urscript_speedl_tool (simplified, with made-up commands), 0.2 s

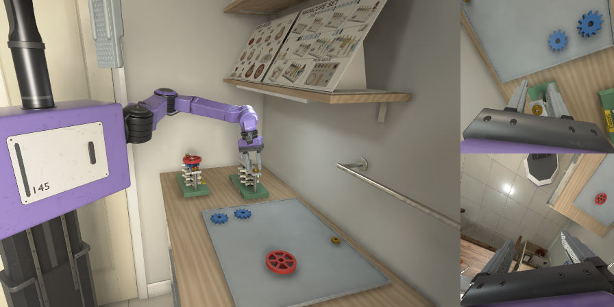R -148 -9 241, 0 100 0, 55 0 84, 94. L 104 395 1055, 17 98 -9, -95 19 26, 38. Base. Camera 572, 0 30 95, 100 -1 0

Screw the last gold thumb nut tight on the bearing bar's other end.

right: speedl(in_tool([0.000, 0.000, 0.000, 0.00, 0.00, 0.00]), a=5)
right: rq_move(0)
left: speedl(in_tool([0.146, -0.027, 0.055, 0.46, 0.11, -0.55]), a=5)
left: rq_move(151)
set_base([0.000, 0.000, 0.00])
